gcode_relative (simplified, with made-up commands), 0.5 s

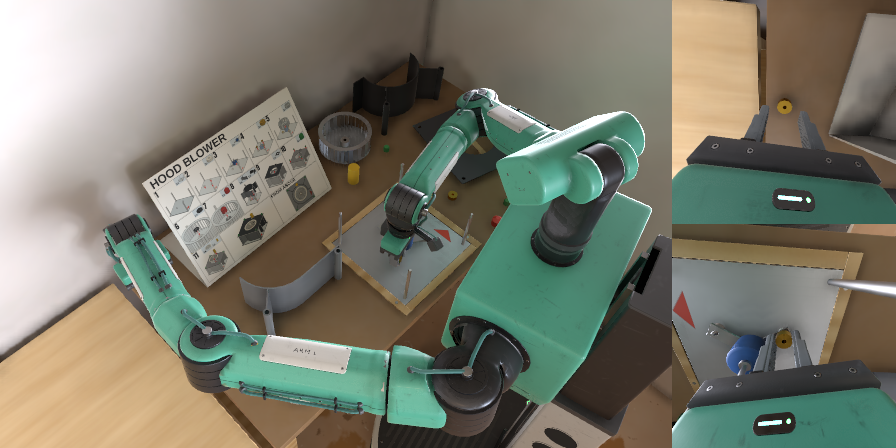R 363 -106 38, 0 0 -100, -3 100 0, 24. L 784 280 50, 0 0 -100, -30 -95 0, 44. Base. Camera 52 632 1277, 32 -48 -81, -83 -55 0

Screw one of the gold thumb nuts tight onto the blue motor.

T1 G91 G1 X0.1 Y-0.6 Z-0.1 A-0.2 B0.3 C-56.2 S0.0
